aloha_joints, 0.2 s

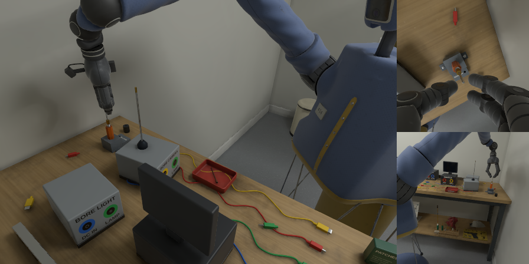R joints 133 0 -142 69 -74 50 -144, 910 -88 174, 1 -21 -98, 28 -94 20, 16, tips 0 -20 176, 15 18 178, -15 18 178. Torso joints 467. Base. Camera 715 666 552, -13 -83 -55, -99 13 3
[2.316, 0.005, -2.472, 1.210, -1.288, 0.873, -2.515, 0.10, 0.000, -0.020, 0.176, 0.015, 0.018, 0.178, -0.015, 0.018, 0.178, 0.467, 0.000, 0.000, 0.000]

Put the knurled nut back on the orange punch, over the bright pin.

[2.352, 0.020, -2.483, 1.221, -1.282, 0.893, -2.580, 0.17, 0.000, -0.028, 0.176, 0.015, 0.026, 0.178, -0.015, 0.026, 0.178, 0.467, 0.000, 0.000, 0.000]
